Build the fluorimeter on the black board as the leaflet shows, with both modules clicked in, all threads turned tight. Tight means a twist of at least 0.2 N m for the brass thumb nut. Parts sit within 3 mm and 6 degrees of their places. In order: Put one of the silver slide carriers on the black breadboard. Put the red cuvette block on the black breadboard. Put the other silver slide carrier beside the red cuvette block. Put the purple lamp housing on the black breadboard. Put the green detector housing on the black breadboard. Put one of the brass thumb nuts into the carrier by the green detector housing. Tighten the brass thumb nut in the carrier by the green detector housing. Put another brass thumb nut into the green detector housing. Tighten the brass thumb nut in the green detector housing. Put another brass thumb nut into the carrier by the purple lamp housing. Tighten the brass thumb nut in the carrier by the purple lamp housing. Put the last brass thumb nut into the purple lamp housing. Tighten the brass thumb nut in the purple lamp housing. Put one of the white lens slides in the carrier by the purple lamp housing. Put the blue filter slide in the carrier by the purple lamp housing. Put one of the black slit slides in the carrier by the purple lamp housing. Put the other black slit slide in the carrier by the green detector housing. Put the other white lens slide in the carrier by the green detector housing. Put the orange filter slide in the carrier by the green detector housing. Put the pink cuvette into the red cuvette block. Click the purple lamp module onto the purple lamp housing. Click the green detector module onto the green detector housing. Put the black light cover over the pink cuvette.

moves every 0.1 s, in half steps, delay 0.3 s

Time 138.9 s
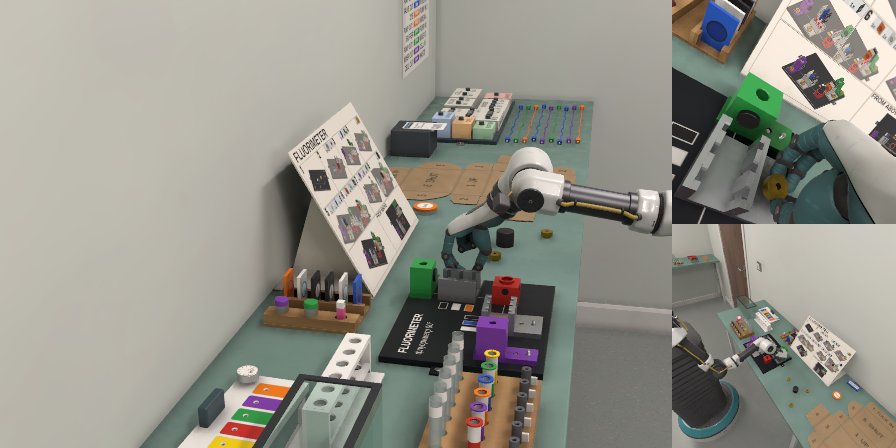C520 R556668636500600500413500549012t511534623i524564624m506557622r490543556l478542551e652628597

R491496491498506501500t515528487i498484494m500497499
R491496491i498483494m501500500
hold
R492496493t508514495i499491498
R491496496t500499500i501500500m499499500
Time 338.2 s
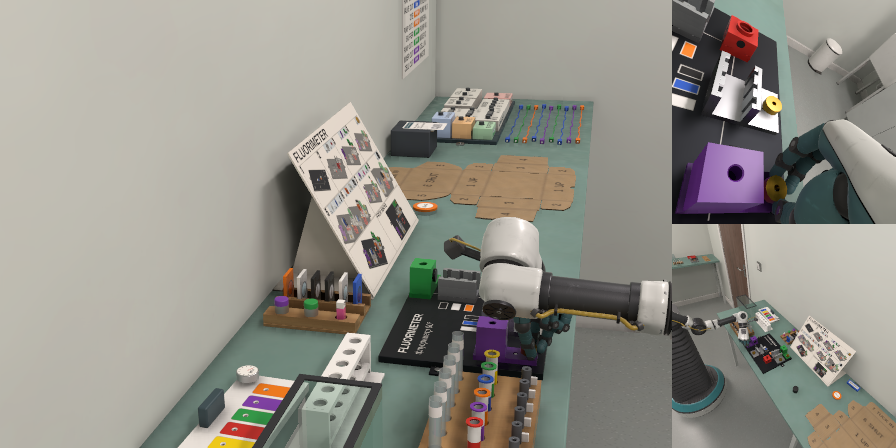C520 R570668561500600500565500576010t508534623i524562626m505556623r490542556l478542551e624622503

R501496502t499500500i499500500m500501500
Rt500498500i500502500m500503500
R500496500498494501500t500496500i500504500m500504500
R502496499498458501500t503493500i500508500m500509501r500499502l500499501
R502496499500416500500t506493501i500506500m501511502r500499504l501498505
R505496497500388500500t507495501i500502500m501511502l501498505
R503494496501388502500t504498501i500499500m501504501r500499506l501498504
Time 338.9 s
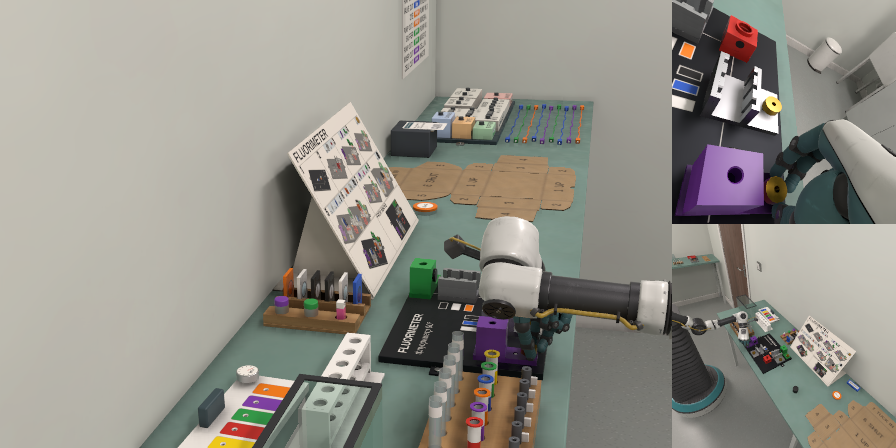C520 R570668561500600500565500576016t507531623i524565626m505559623r490543556l478542551e624622503

R503496496501424502500t502500500l500500504
R501498497503464501500m500498500r500499505
Rr500500502l500500502
Rr500500502
Rl501500501
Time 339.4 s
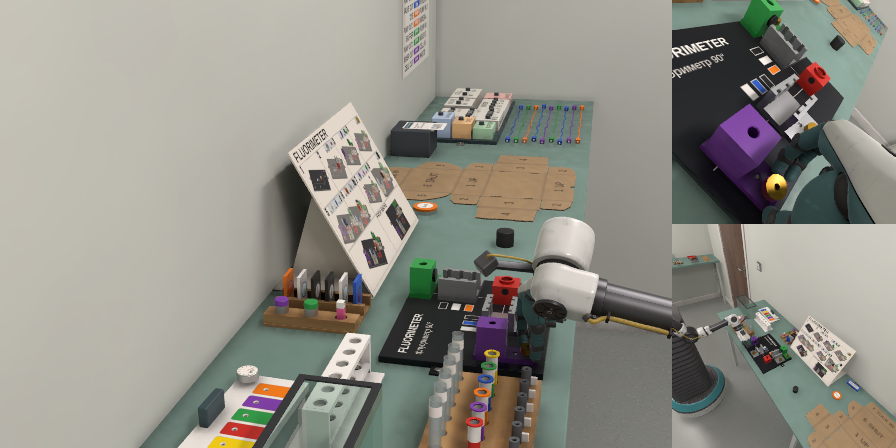C520 R570668561500600499498501600030t514524625i524569626m506570625r490541563l479539557e642633500

R501496497
Rt500505500i500494500m500495500
hold
R499496498i500494500m500495500
R497498499t500504500i499499499m500495500
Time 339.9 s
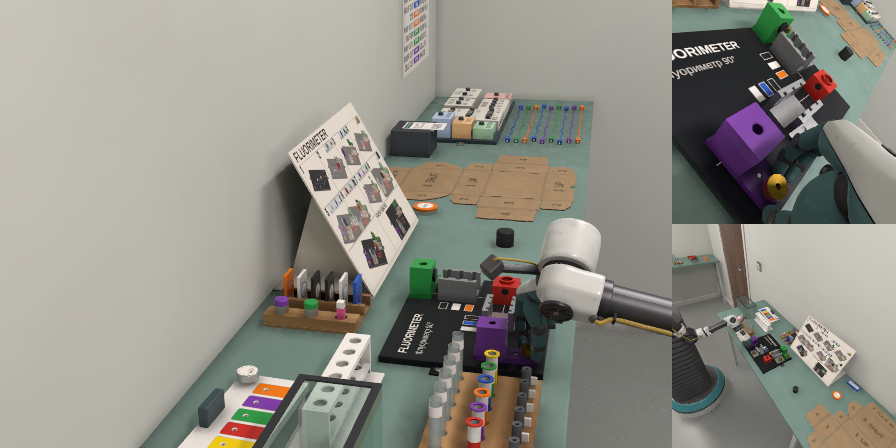C520 R570668561500600500495500600029t515525624i524569626m506568625r490540566l479539559e643634500

Rt500499500m500495500
Rm500498500
Rt502512496i499491498m500495497r500500498l500500499
Rt503524492i499486496m499490495r500500497l500500497
R501496497500504500500t503524492i499486496m499490495
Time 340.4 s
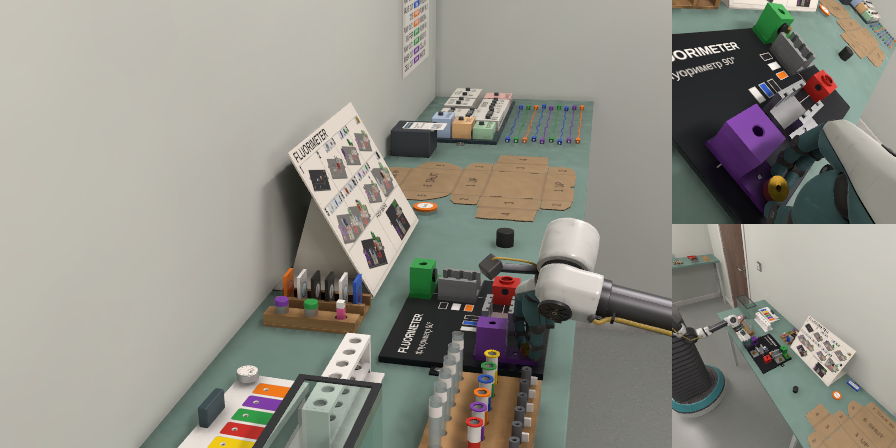C520 R570668561500600500495500600021t514528624i523566625m506561626r490540566l479539560e642634500

R501496497500520500500r500500497l501500497
R499496498500538500500m500490496r500500497
R499496498500550500500t502523492i497487496r500500497l501501498
R499496498500550500500t504526490i496485495m500490495r500500497l500500498
R501496497500534500500t506528489i496484495m500489495l500500498
R501496497500516500500t508527490i497485495r500501497l500500498
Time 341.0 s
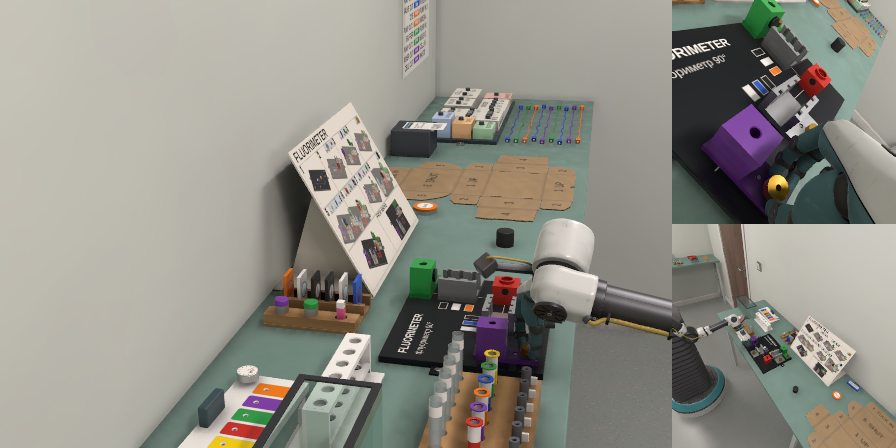C520 R570668561500600500506500600015t514531624i525563625m505559624r490540562l479539556e639632500

Rt509523492i498487496m500491496l500501498
Rt510526489i497485494m500490495r500501498
Rt510529487i497483493m500488494r500501498l500501499
Rt510531486l500501499
R499496498500504500500r499501499
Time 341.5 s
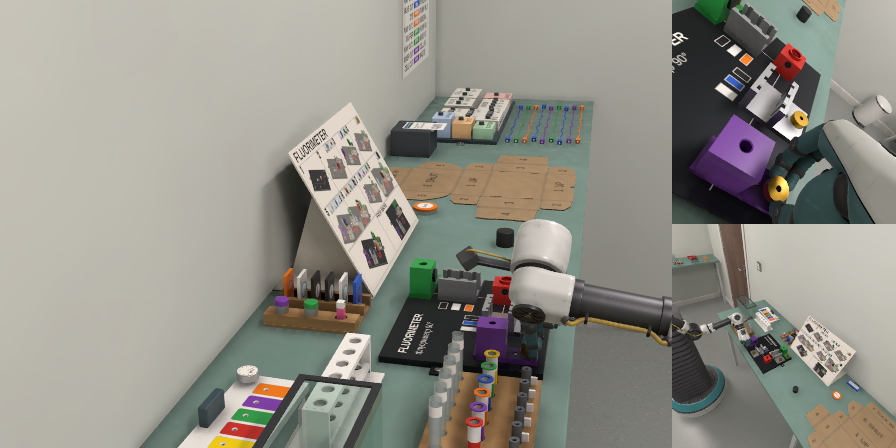C520 R570668561500600500529500596014t511532624i524562625m506559624r490541558l479540552e634629500

R499496498500520500500i496482493r499501499
R497496499500538500500
R497496499500550500500t511530487i495482493
R497494499500550500500
R499494498500536500500t514530487m498487494r500501500
hold
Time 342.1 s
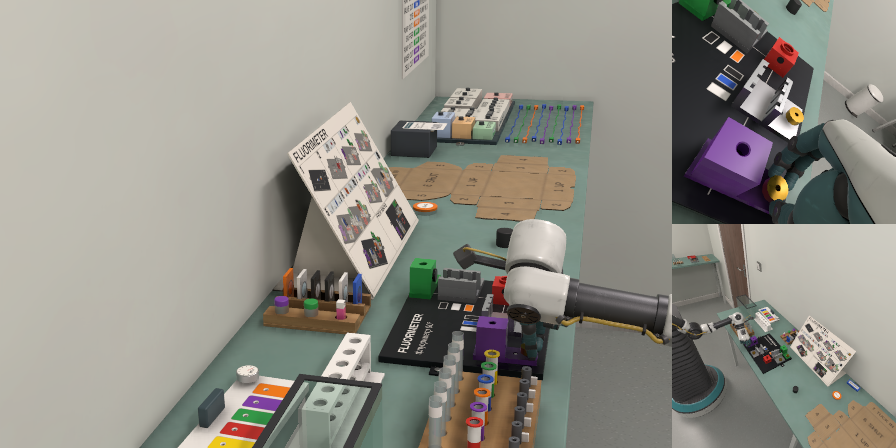C520 R570668561500600500540500592013t511533623i526562625m507559624r490542556l478541551e631628501

Rt517530487
Ri497481492m500493497
hold
Rt507516495i499489497m500498499
R499496503t499500500i500499500m500501500
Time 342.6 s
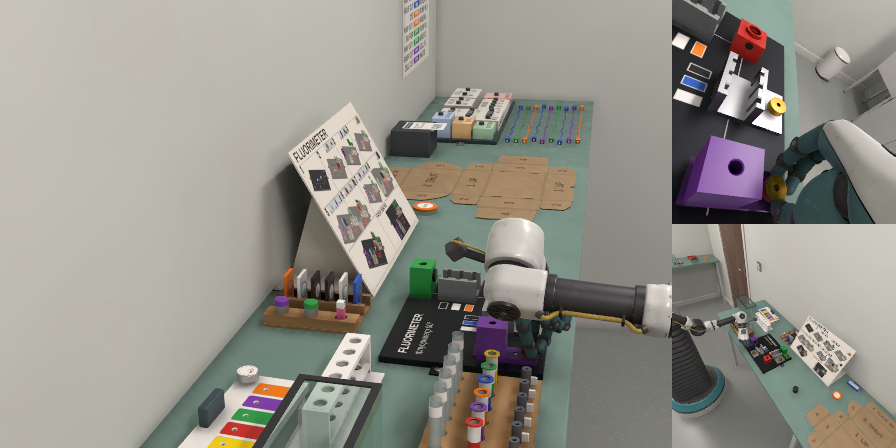C520 R570668561501600500560500580010t510533623i523563625m505555622r490543556l478541551e626624502

Rt499498500i500502500m500503500
Rt500496500i499504500m500504500
R500496500500484500500t502493500i500507500m500510501r500499502l500499501
R500496500500452500500t505493501i500507500m500512502r500500504l501497503
R504496498500426500500i501502500m501512503r500499504l501498505
R505496497500412500500t503499501i500499500m501505502r500497504
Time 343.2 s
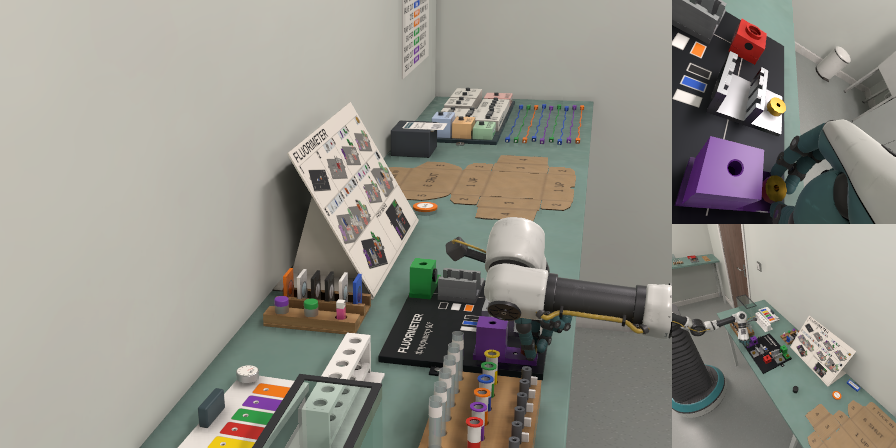C520 R570668561500600500560500580016t509530623i523565625m505557623r490543556l478541551e626624502

R503494496501428502500i500498500m501500501r500497504l500500502
R501496497501458502500r500499504l500500502
Rr500501503
R499498498500498500500r500500502l501500502
R501498497r500500502
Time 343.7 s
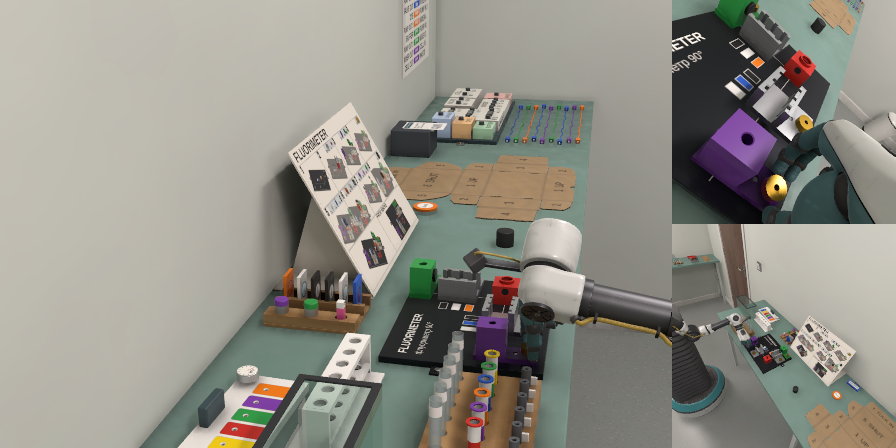C520 R570668561500600500513500599030t515524625i523569626m506570626r490540562l479539556e638632500

Rl500500502
Rt500506500i500495500m500494500
R501496497
R499496498t500506500i500494500m500494500
R497496499t500505500i500499500m500494500
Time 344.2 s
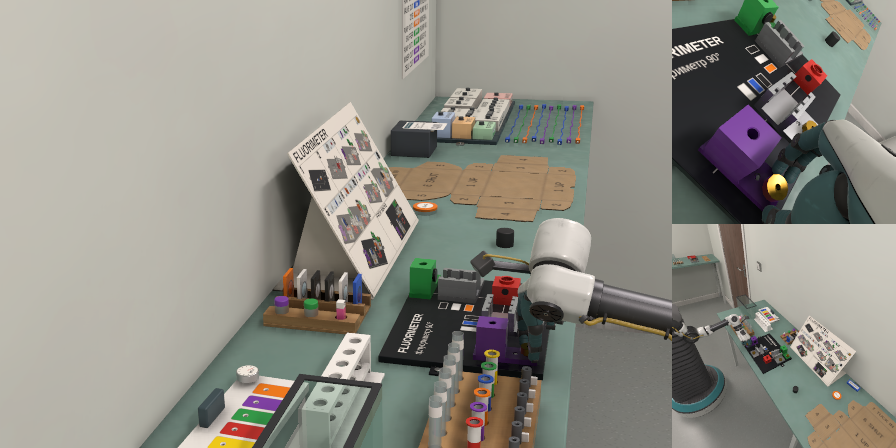C520 R570668561500600500507500600029t515525625i523569626m506568626r490540566l479539559e640632500

Rt500501500m500494500
Rt501507498i500495498m500497498
R498498496t502517494i499489497m499493496r500500497l501501498
Rt503527490i498486496m499489494
R498496496500504500500r500500497l501501497
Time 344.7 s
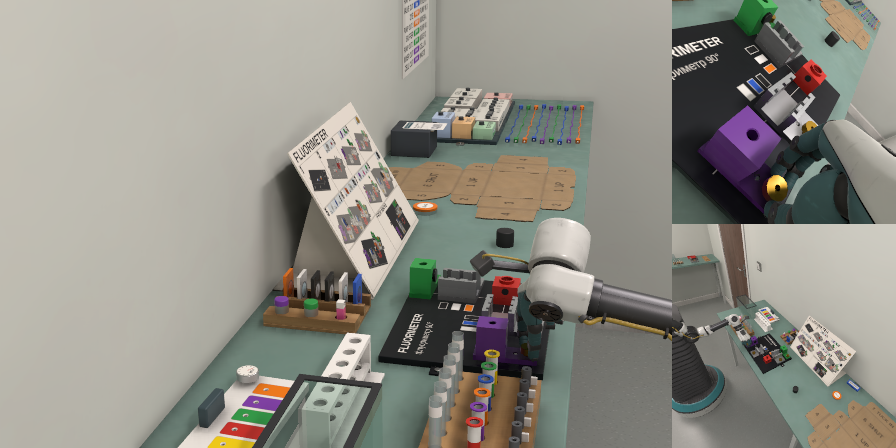C520 R570668561500600500507500600019t514529625i524566626m507561627r490540566l478539559e639632500

R499496498500520500500t504527489i498485495m500489494r500500497
R497496499500538500500r500500497l500500498
R497496499500550500500m500490495r500500497l500500498
R497496499500550500500t505526490i497485495r500500497l500500498
R497496499500534500500
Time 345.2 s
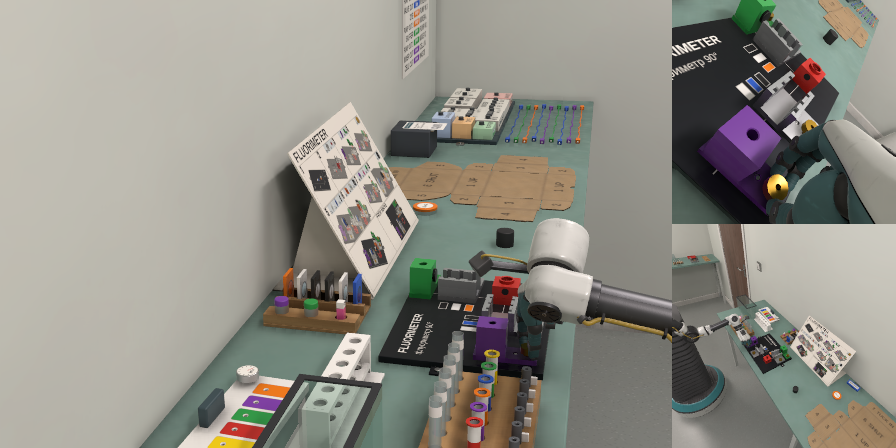C520 R570668561500600500511500599015t514532624i524564626m506559625r490540563l479540556e638632500

R499496498500518500500t509526490m499489495r500501497l500501498
hold
Rt512526490l500501498
hold
R500496500500510500500t512526490r500501499l500501499
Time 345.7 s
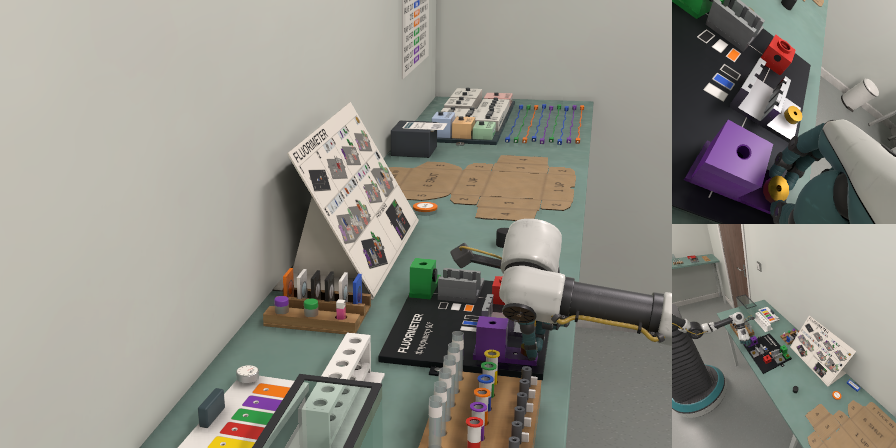C520 R570668561500600499540500592013t509533624i525562625m506560625r490540559l479540553e631627501

R500496500500530500500
R500496500500546500500
R499496498501554502500t513526489r499501499
R497494499501544502500
R498494501500528500500t516526489i496485494m500492496
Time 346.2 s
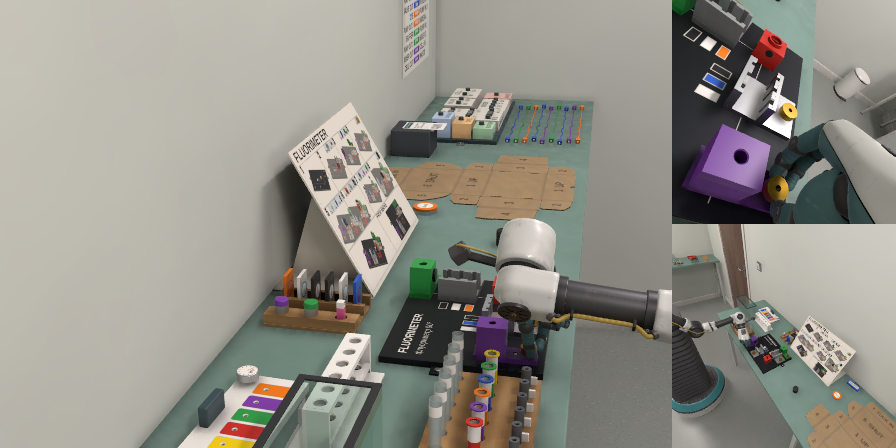C520 R570668561500600499550500587013t510533624i525562625m506559624r490542556l478542551e629626501

hold
hold
hold
R500496500t509513496i499492498m500497499
R504496498500500500500t499500500i501500500m500500501
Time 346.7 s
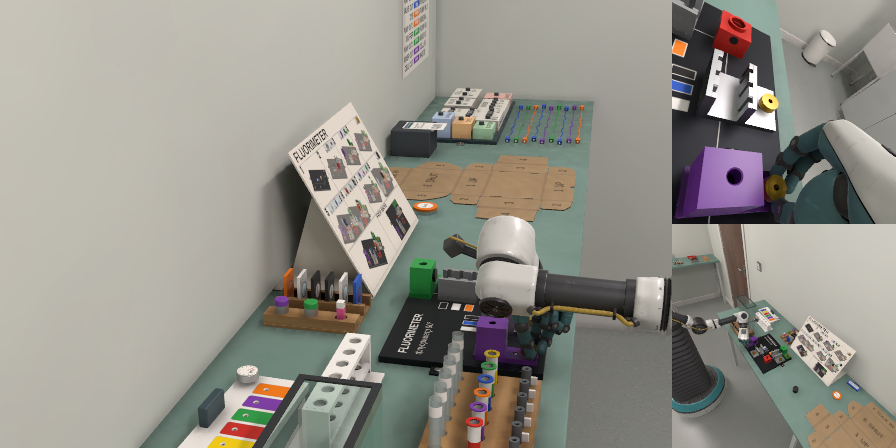C520 R570668561500600499569500572010t509535623i524563625m506556623r490543556l478542551e623621503

Rt500498500i500502500m500502500
R501492497t500496500i499504500m500504500
R501478497t502491500i499509500m500511500r500499502l500499501
R503466496t505490501m500511501r501497503l501498505
R503470496t505494501i500502500m500508501r500498506l500499503
Rr500499504l501498504
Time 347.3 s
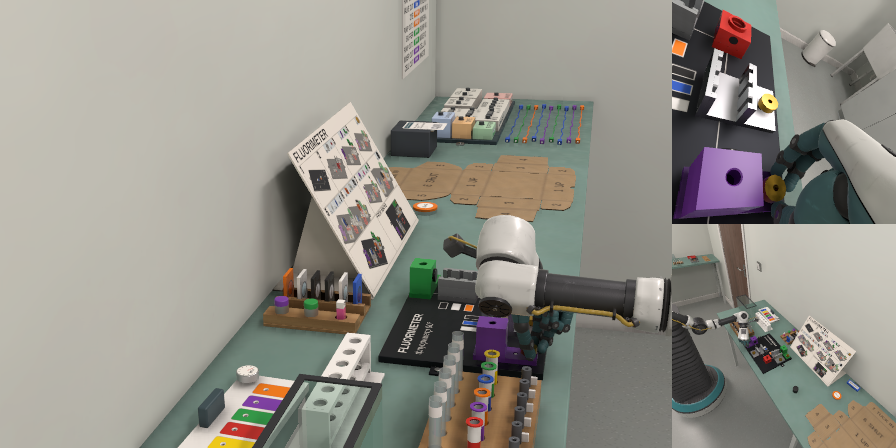C520 R570668561501600499569500572017t509531623i524566625m506559623r490542556l478542551e623621503

Rm500501501r500500503l501498503
Rm500501501r500500502l501499504
Rt501500500r500500502l500500502
Ri500502501m500499500
Rt501492501i499511502m499491494
